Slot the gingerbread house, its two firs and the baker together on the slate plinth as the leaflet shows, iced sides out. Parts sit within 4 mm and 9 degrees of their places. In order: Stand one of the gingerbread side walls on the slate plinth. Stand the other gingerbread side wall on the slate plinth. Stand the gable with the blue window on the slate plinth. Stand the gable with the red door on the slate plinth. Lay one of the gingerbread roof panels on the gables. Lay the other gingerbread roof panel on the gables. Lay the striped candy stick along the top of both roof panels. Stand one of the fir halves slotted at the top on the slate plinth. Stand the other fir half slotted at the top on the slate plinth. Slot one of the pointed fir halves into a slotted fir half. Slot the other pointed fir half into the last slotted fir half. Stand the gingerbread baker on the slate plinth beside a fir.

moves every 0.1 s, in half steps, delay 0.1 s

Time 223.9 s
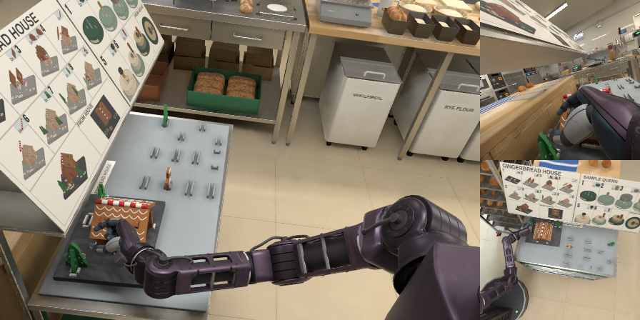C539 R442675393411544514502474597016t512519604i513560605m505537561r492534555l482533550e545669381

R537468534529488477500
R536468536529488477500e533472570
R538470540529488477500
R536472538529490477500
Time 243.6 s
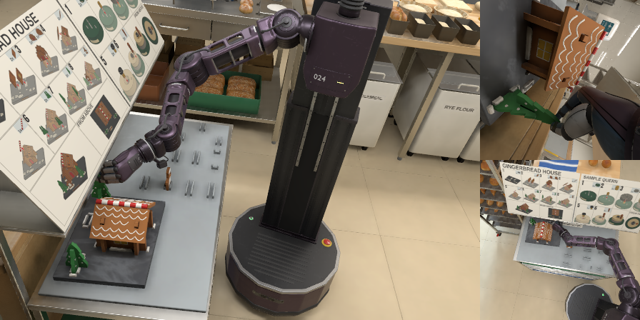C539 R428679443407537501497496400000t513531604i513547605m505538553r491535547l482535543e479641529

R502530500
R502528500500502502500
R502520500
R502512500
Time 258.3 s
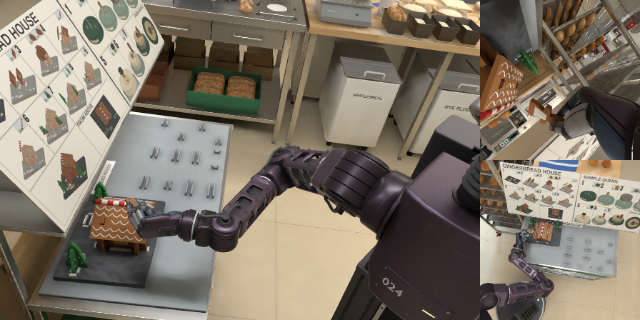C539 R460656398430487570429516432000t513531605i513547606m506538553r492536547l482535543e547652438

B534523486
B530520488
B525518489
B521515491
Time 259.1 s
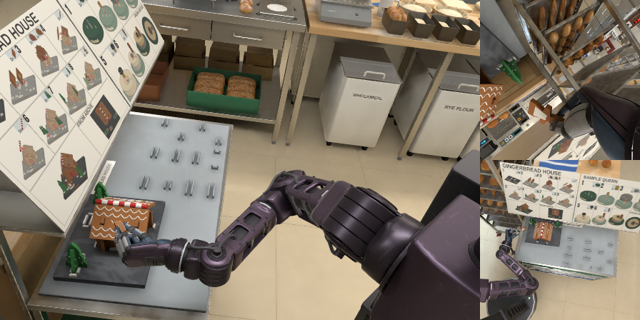C539 R458656382434488574425516436000t513531605i513547606m506538553r492536547l482535543e547652416

hold
hold
hold
hold
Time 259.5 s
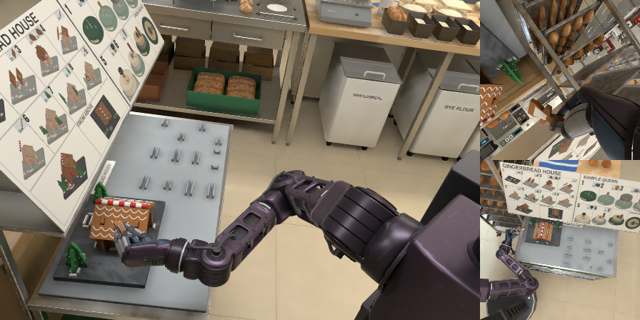C539 R458656383434488574425516436000t513531605i513547606m506538553r492536547l482535543e547652415

hold
hold
R462508514492512499500
R424518530484524498500
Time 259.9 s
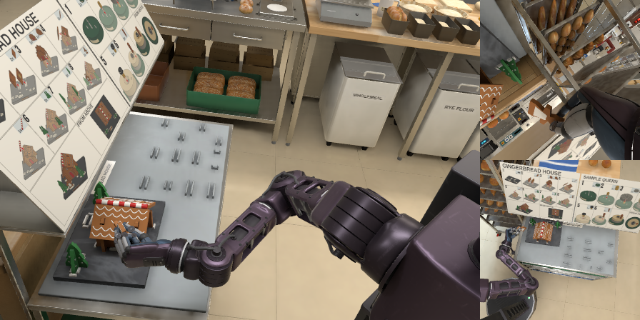C539 R458656383435488575424516436000t513531605i513547606m506538553r492536547l482535543e547652415

R401520540478532500500
R403520542476532497500e424518456
R411518541474530497500e426510458
R419518544474530497500
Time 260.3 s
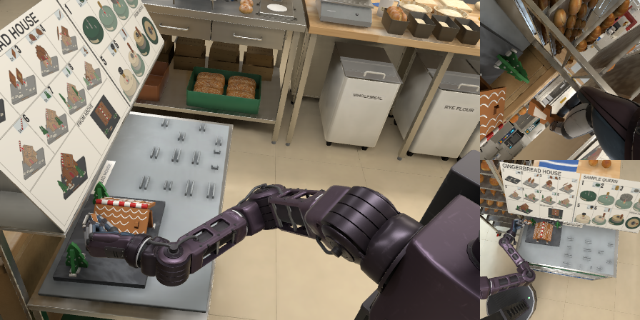C539 R439661392453502588412508453000t513531605i513547606m506538553r492536547l482535543e532657406

R423522546474532495500
R428526549476530495500
R436532555475530493500
R447538565475530493500
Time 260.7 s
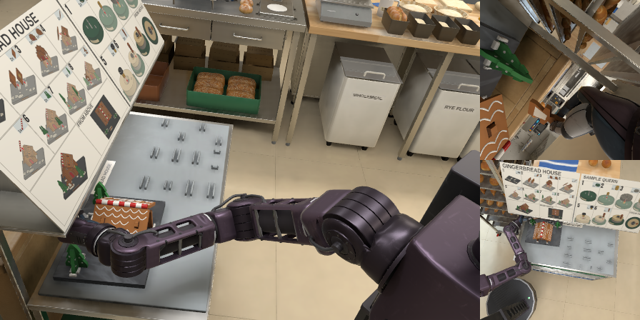C539 R427666401470515594405504469000t513531605i513547606m506538553r492536547l482535543e522659399

R460548574477530493500
R473556584479530494500
R489564587478528496500
R503564585480526496500
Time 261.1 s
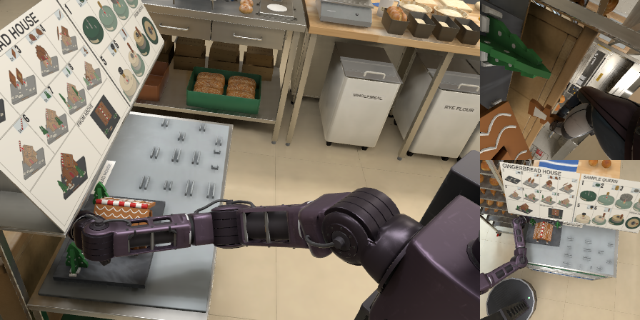C539 R420676416490531595401505488000t513531605i513547606m506538553r492536547l482535543e513657392

R511554570484520496500
R511538549488514497500
R507520525
R505508511
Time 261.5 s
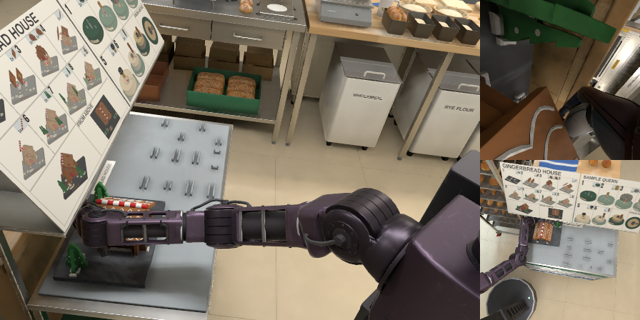C539 R421686428503540592400507500000t513531605i513547606m506538553r492536547l482535543e510656389

hold
hold
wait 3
R504498498
hold
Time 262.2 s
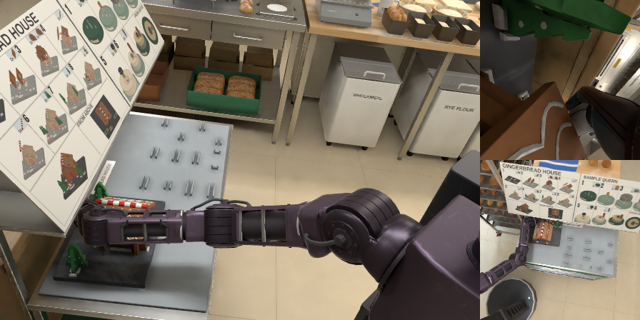C539 R422687429503540591400507500000t513531605i513546606m506538553r492536547l482535543e510656390

hold
hold
R502500496
R505502494498498500500
R505508494
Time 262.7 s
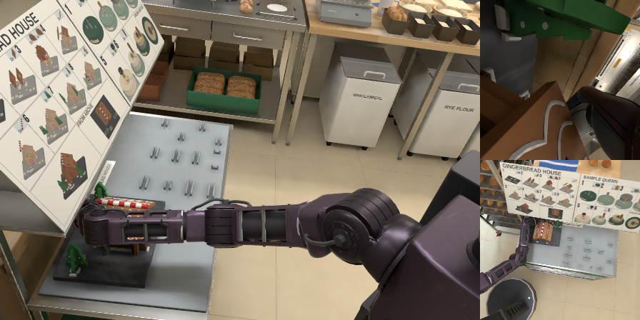C539 R422687428503540591400507500000t513531605i513546606m506538553r492536547l482535543e510656390

R502510496
R502512498
R502510498
R502510498
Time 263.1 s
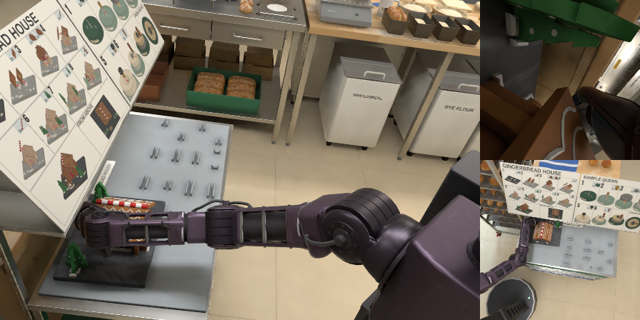C539 R422689428502541591400507499000t513531605i513547606m506538553r492536547l482535543e511656389

R502508498
hold
R502502498
hold
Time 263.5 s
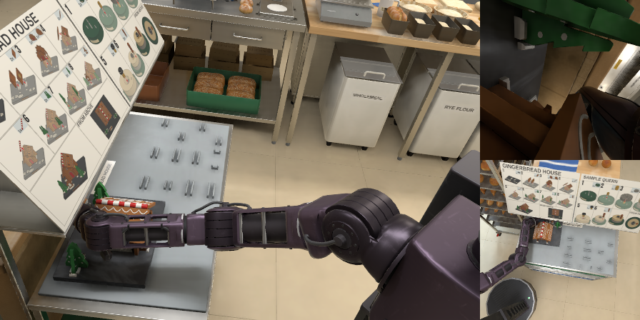C539 R422691428502541591400507499000t513531605i513546606m506538553r492536547l482535543e510657389

hold
Rt501509497i502491497
Rt500503499i500497499
Rt500499500i500501500
Rt500497500i499503500
R502498500t500495500i499505500
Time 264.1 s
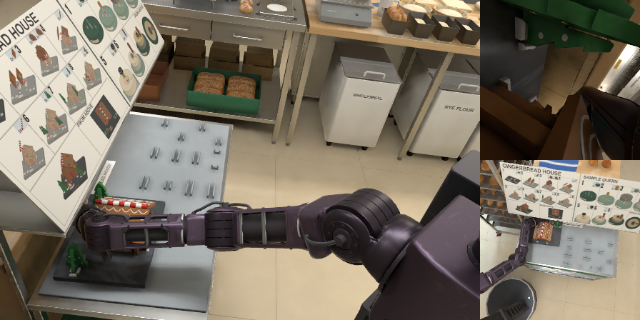C539 R422691428502541591400507499001t513530605i513548606m506538553r492536547l482535543e510657389

Rt500493499i499508499m500499504r500500503l501498502
Rt500495500i499506500m500499503r500499503l500499502
Rt500498500i500503500m500499506r500498506l500499504
R500496496m500500504l500499502
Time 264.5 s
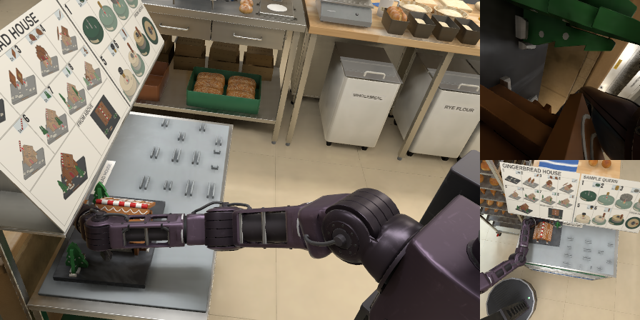C539 R422691428502541591400507499009t513524604i513554605m506537555r492535549l482534544e510657389

R500492484r500500503l501498503
R499484468m500500502r500500502l501499503
R502472448m500500502r500500502l500500503
R505460434l500500501
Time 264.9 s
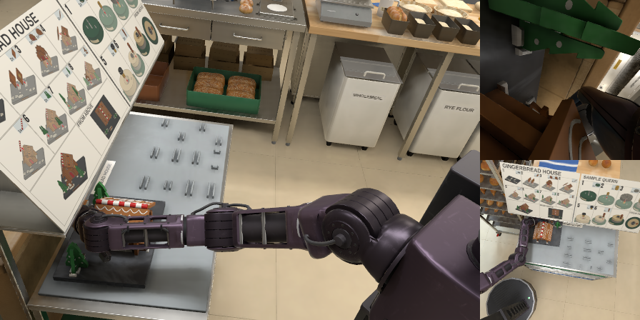C539 R422689424502541591400507499009t513524605i513555606m506536560r492534554l482533548e511658388

R513456419m499500502l500500501
R522456412
R530460407e512532465
R538466406t500495500i500505500m500500501e519546440
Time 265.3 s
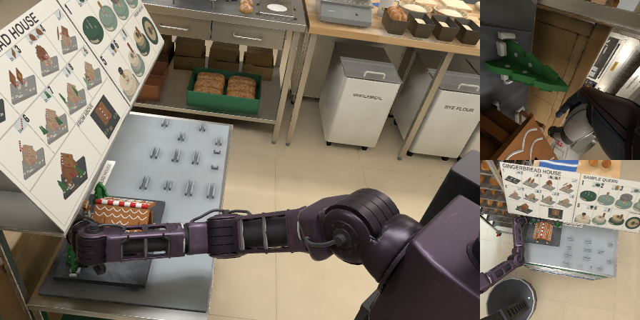C539 R425681409502541591400507499009t513524605i513555606m505536562r492534555l482533550e512662384

R544474404t500483500i500517500e525556416
R546480408t500472500i500528500e528554406
R542486424t500471499i500528498e527544414
R532490447502502500500t500480498i500518497e521530434
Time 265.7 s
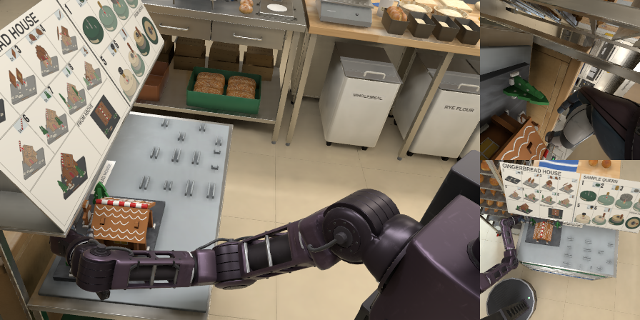C539 R432676391502542591400507499040t513504605i513577607m505536562r492534555l482533550e518672368

R519496472t500490498e512514463
Re504506484
Ri500504499
hold
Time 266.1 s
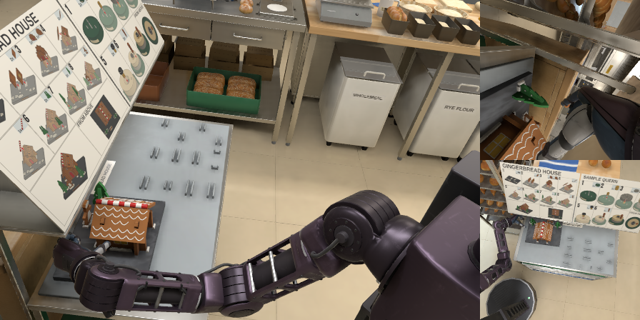C539 R436676386502541591400507499058t513490603i513585605m505536562r492534555l482533550e519674363

hold
hold
hold
hold
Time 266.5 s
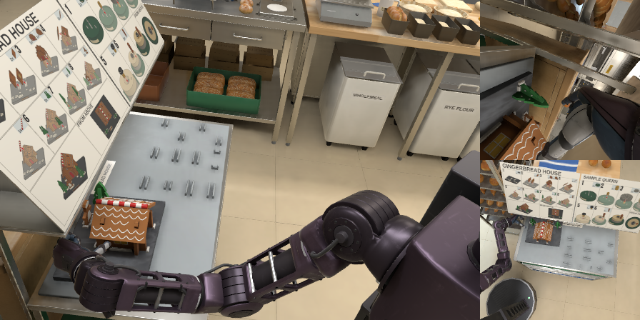C539 R435676386503541591400507500060t513489603i513588604m505536562r492534555l482533550e519674363

hold
hold
hold
hold
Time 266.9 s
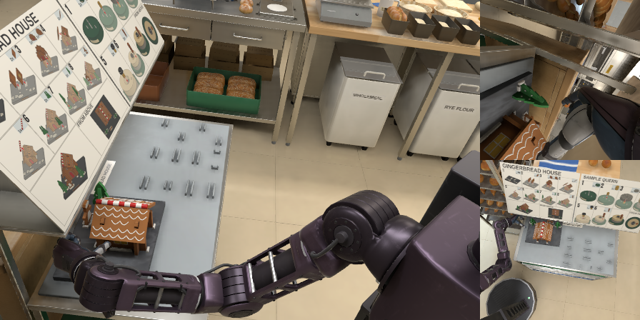C539 R435676386503541591400507500060t513489603i513588604m505536562r492534555l482533550e519674363

hold
hold
hold
hold
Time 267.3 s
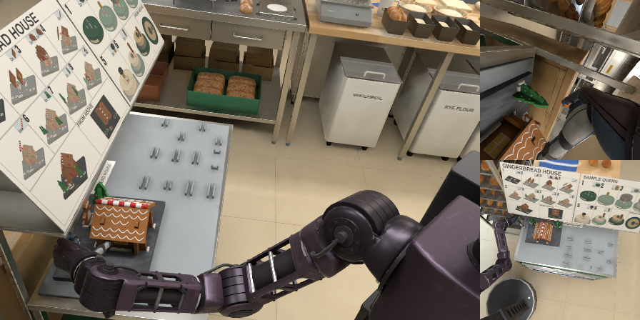C539 R435676386503541591400507500060t513489603i513588604m505536562r492534555l482533550e519674363

done
